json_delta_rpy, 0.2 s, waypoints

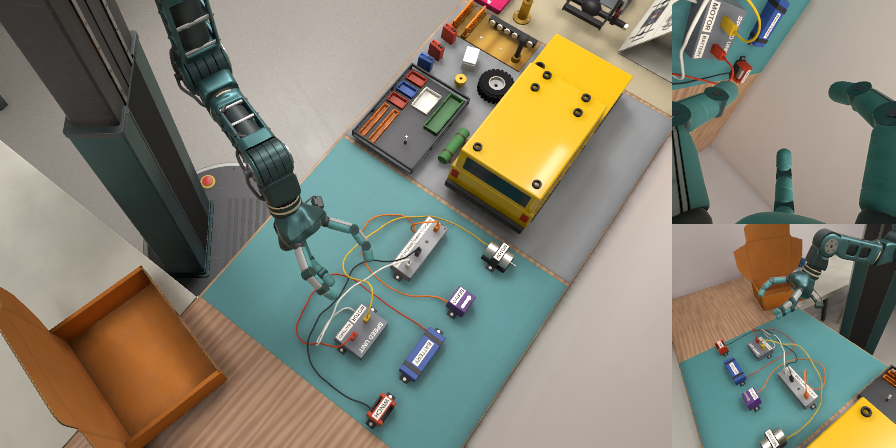R 331 -372 985, 63 -66 -41, 41 -16 90, 96, tips 0 -57 153, 48 28 152, -48 28 152. Base. Camera 318 -731 2056, 0 39 -92, 100 -1 0

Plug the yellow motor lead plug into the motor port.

{"arm": {"position": {"x": 0.4, "y": 0.0, "z": 1.1}, "rotation": {"roll": -0.3, "pitch": -0.6, "yaw": 0.0}, "grip": 0.86, "thumb": {"thumb_x": 0.0, "thumb_y": -16.5, "thumb_z": 0.1}, "index": {"index_x": 16.0, "index_y": 9.0, "index_z": 0.1}, "middle": {"middle_x": -16.0, "middle_y": 9.5, "middle_z": 0.1}}}
